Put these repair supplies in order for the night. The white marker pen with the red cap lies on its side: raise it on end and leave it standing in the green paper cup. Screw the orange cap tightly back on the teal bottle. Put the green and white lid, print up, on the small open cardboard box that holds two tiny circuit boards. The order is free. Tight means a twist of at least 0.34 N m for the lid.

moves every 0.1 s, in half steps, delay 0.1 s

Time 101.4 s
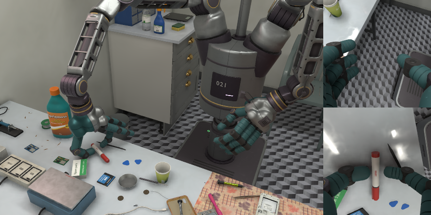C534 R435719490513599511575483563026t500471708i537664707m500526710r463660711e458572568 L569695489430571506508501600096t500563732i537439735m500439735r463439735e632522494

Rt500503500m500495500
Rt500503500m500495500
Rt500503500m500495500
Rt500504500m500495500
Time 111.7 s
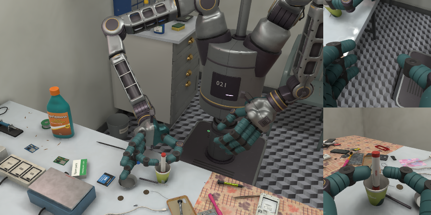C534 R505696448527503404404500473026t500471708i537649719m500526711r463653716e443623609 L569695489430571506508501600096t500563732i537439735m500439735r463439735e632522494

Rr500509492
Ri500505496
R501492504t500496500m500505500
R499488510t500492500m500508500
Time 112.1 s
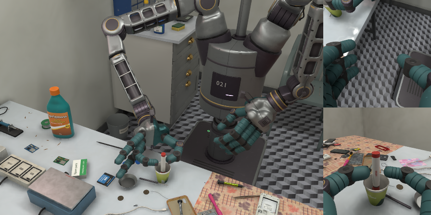C534 R505696448527503404404500473029t500470708i537663708m500527711r463663707e443623610 L569695489430571506508501600096t500563732i537439735m500439735r463439735e632522494

R495478521i500501499r500501499
R492464535
R488454549m500502500
R484446560498500499500
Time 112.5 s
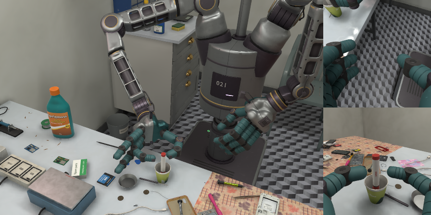C534 R504692452527503404404499473043t500463708i537664707m500534711r463664707e442619614 L569695489430571506509501600096t500563732i537439735m500439735r463439735e632522494

R484442566
R483444570
R486452561
R490464543
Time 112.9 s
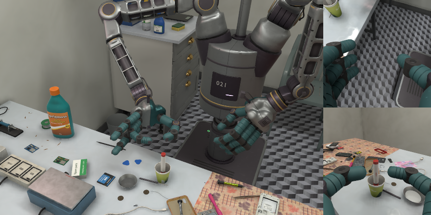C534 R500680467526503403403500474045t500462708i537664707m500535711r463664706e438605629 L569695489430571506509501600096t500563732i537439735m500439735r463439735e632522494

R496478524
hold
hold
hold
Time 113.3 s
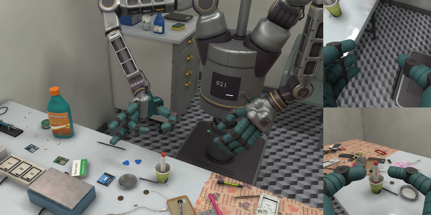C534 R498677472526503404404500474045t500462708i537664707m500535711r463664706e437602632 L569695489430571506509501600096t500563732i537439735m500439735r463439735e632522494

hold
hold
R502496501
hold
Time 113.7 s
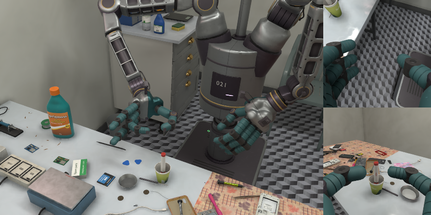C534 R499677472527502404404500473045t500462708i537664707m500535711r463664706e437602631 L569695489430571506509501600096t500563732i537439735m500439735r463439735e632522494

hold
hold
hold
hold
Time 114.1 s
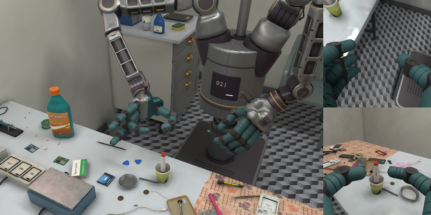C534 R499677472527502404404500473045t500462708i537664707m500535711r463664706e437602631 L569695489430571506508501600096t500563732i537439735m500439735r463439735e632522494

hold
hold
hold
hold
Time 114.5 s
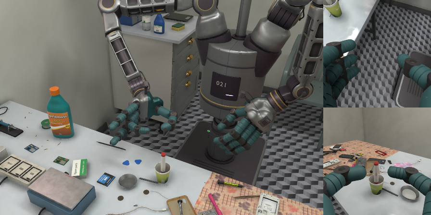C534 R499677472527502404404500473045t500462708i537664707m500535711r463664706e437602631 L569695489430571506508501600096t500563732i537439735m500439735r463439735e632522494

done
